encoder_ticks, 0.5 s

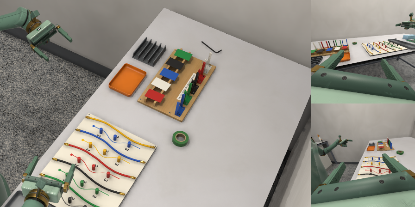R joints -24 35 74 130 -68 93 -83, 317 -371 201, 59 80 -10, 81 -58 7, 110. L joints 19 49 0 125 127 -55 130, 491 180 135, 40 -91 -8, -89 -37 -25, 110. Torso joints 183. Camera 122 -1245 1583, 33 55 -76, 91 -39 11
1778,2447,2887,3529,1278,3102,1104,110,2269,2603,2047,3469,3496,1420,3533,110,183

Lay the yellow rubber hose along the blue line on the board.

1793,2448,2869,3524,1257,3109,1111,110,2277,2661,1991,3454,3534,1489,3465,110,202
